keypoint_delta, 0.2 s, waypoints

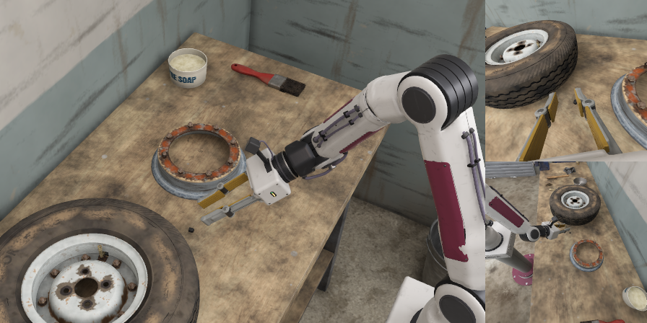R -26 1076 888, -81 56 -16, -19 0 98, 36. Camera 1167, 3 72 69, 100 -4 0

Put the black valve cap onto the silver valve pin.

R519527516500502503502502503
